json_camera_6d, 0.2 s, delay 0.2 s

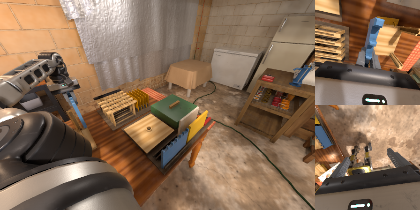R 361 85 47, 0 81 58, 70 42 -58, 110. L -432 -12 591, 1 82 57, -75 38 -54, 14. Base. Head 46 35. Camera 646, 0 -81 -58
{"right": {"position": [0.361, 0.085, 0.047], "rotation": [0.718, -0.405, 0.567, 0.696, 0.418, -0.584], "gripper": 0.110}, "left": {"position": [-0.432, -0.012, 0.591], "rotation": [0.660, 0.426, -0.619, -0.751, 0.383, -0.538], "gripper": 0.014}, "base": [0.000, 0.000, 0.000], "head": [0.801, 0.619]}

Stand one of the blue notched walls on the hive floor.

{"right": {"position": [0.362, 0.085, 0.047], "rotation": [0.718, -0.405, 0.567, 0.696, 0.418, -0.584], "gripper": 0.110}, "left": {"position": [-0.471, -0.014, 0.599], "rotation": [0.748, 0.388, -0.538, -0.664, 0.435, -0.609], "gripper": 0.000}, "base": [0.000, 0.000, 0.000], "head": [0.800, 0.619]}
